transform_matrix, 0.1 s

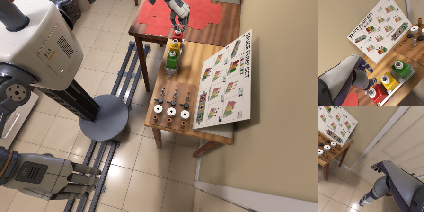R 431 -396 1194, 0 0 -100, 100 0 0, 96, tips 15 -12 123, 21 106 124, 4 106 125, -13 107 122, -28 104 102. L 581 308 1053, 3 -1 -100, -97 26 -3, 9, tips 15 -29 124, 15 -64 126, 7 -44 74, -10 -40 65, -22 -40 59. Base. Camera 657 -356 1626, -12 38 -92, 97 23 -3
right matrix: -0.001 1.000 0.000 0.431 1.000 0.001 -0.001 -0.396 -0.001 0.000 -1.000 1.194; gripper: 0.096; thumb: 0.015 -0.012 0.123; index: 0.021 0.106 0.124; middle: 0.004 0.106 0.125; ring: -0.013 0.107 0.122; little: -0.028 0.104 0.102
left matrix: -0.256 -0.966 0.032 0.581 -0.967 0.256 -0.010 0.308 0.001 -0.034 -0.999 1.053; gripper: 0.009; thumb: 0.015 -0.029 0.124; index: 0.015 -0.064 0.126; middle: 0.007 -0.044 0.074; ring: -0.010 -0.040 0.065; little: -0.022 -0.040 0.059
base: 0.000 0.000 0.000

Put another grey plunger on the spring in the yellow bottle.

right matrix: -0.001 1.000 0.000 0.430 1.000 0.001 0.001 -0.396 0.001 0.000 -1.000 1.194
left matrix: -0.256 -0.966 0.028 0.590 -0.967 0.255 -0.013 0.254 0.005 -0.031 -1.000 1.040; thumb: 0.015 -0.030 0.124; middle: 0.007 -0.044 0.073; ring: -0.010 -0.041 0.065
